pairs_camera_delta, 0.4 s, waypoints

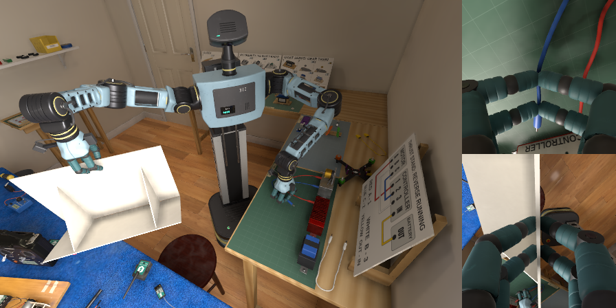R -423 41 662, 3 67 74, -29 -70 65, 0, tips 19 -6 130, 19 6 130, -19 6 130, -19 -6 130. L 237 203 974, 10 79 60, 79 -43 44, 0, tips 19 5 110, 19 -7 110, -19 -7 110, -19 6 110. Base. Camera 800, -8 -78 -62

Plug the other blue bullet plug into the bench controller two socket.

R: position x=+0 y=-1 z=+0 thumb thumb_x=+0 thumb_y=+26 thumb_z=-16 index index_x=+0 index_y=-39 index_z=-39 middle middle_x=+0 middle_y=-40 middle_z=-43 ring ring_x=+0 ring_y=+40 ring_z=-38 | L: position x=+4 y=+10 z=-3 rotation rx=-2.6 ry=-13.2 rz=-11.9 thumb thumb_x=+0 thumb_y=-7 thumb_z=-6 index index_x=+0 index_y=+11 index_z=-8 middle middle_x=+0 middle_y=+11 middle_z=-8 ring ring_x=+0 ring_y=-10 ring_z=-8 | base forward=+0 left=+0 turn_left=+0.0
